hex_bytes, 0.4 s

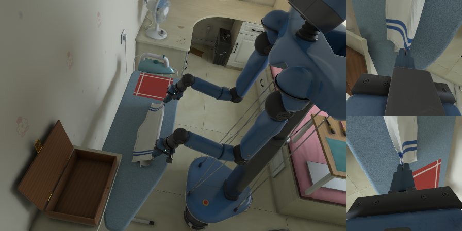R 99 1071 1052, -47 88 6, -87 -48 12, 3. L 48 1070 650, -47 88 6, 87 47 -12, 2. Base. Camera 2036, 10 75 65, 99 -14 0

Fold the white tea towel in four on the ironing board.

7FE4898AE6D981380CFF280BB748B09298037FEFE4800800800
